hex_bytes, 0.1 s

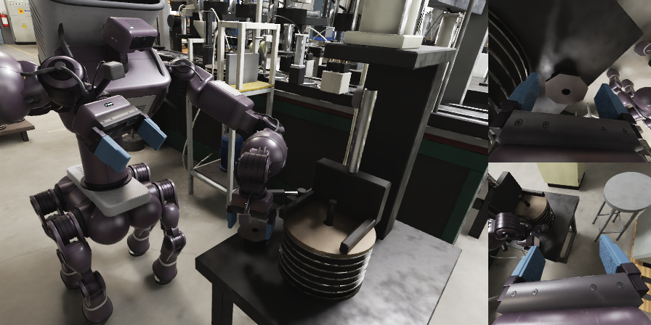R -172 216 487, 77 58 -27, -33 0 -94, 93. L 45 493 643, 1 100 1, -93 1 37, 94. Camera 573, 2 43 90, 100 -6 0

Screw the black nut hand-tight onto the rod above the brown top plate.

80080080080080080003D7F67FA886800800800000
